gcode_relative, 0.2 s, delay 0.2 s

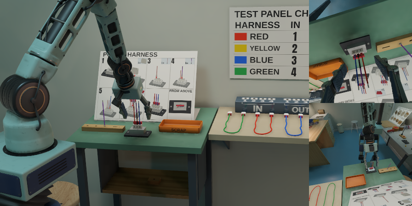R 612 1 84, 54 13 -83, -24 97 0, 81. Base. Camera -972 -956 699, 84 46 -30, 47 -88 -5

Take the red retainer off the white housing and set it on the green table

G91 G1 X0.8 Y-0.1 Z-3.9 A0.0 B0.0 C0.0 S44.0
